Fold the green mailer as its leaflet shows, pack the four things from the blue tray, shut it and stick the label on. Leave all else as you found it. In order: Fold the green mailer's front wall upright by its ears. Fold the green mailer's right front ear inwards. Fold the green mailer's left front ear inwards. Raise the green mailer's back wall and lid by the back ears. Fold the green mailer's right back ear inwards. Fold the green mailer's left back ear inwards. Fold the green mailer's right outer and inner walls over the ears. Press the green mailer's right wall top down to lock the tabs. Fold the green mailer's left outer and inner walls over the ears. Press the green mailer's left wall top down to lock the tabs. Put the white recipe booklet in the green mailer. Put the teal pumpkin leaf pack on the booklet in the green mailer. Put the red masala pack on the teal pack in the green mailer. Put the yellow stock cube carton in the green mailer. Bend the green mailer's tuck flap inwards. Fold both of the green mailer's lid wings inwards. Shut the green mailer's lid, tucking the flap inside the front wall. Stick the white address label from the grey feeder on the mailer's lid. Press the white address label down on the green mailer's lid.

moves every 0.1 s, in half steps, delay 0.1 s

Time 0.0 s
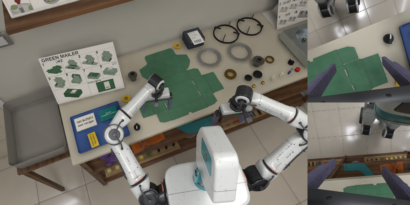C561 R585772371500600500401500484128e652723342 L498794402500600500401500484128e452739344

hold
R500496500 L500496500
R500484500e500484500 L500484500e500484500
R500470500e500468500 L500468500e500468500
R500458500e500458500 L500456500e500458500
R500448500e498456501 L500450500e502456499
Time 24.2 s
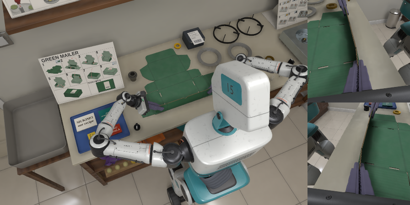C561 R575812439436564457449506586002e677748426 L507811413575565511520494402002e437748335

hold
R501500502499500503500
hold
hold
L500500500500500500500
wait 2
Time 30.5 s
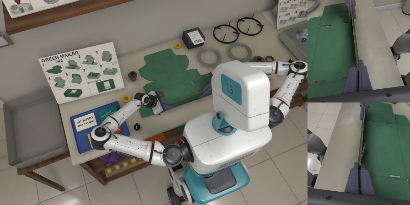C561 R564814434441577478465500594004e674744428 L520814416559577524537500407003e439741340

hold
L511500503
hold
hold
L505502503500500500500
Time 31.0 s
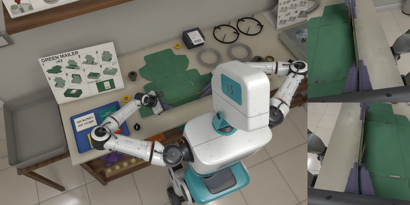C561 R563814434440577477464500593004e673744429 L520813416560576524537500407013e439741341

hold
hold
L487498494500500500503
L456490481
L429482471500500500507
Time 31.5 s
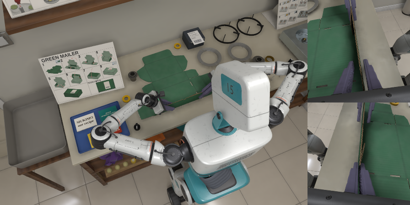C561 R562814433440577477464500593004e673744429 L520814416560576524537500407027e439741340

R499500498 L423476465
L426472461498500501513
L430468456
L441470448500502500509
L461480435
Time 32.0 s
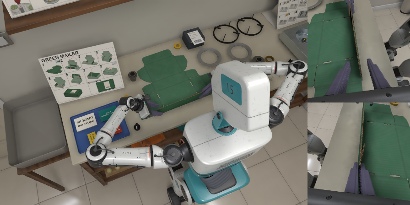C561 R562814433440577477464500593004e673744429 L500807406560577524537500407047e437744320

L489496428
L520514432498500501500
L542534456
L552548497
L541546528
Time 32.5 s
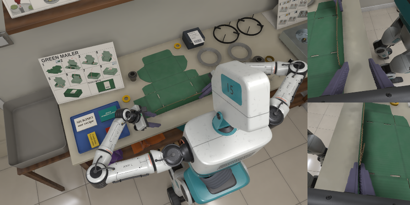C561 R562814433440577477464500593004e673744429 L500808390560577524537500407056e439748302

Re499500498 L511526539e489488554
L486506540
L480498542
L487500542
L494500546
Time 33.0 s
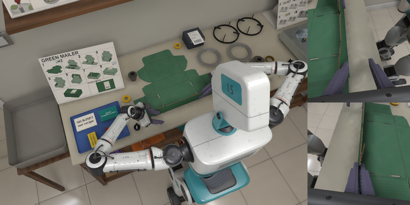C561 R562814433440577477464500593004e673744429 L503814399560577523536500407056e437745315

L505500547
L515500544
L523500539
L530500534
L537500528502500499497e506488544
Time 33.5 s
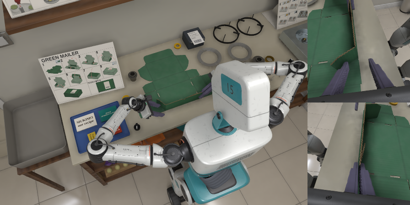C561 R562814433440577478465500594004e673744429 L505814411560577523536499407056e437744328

L540500520
L544500513500500500460
L544500506500500500460
L537500503500500500467
L520498502
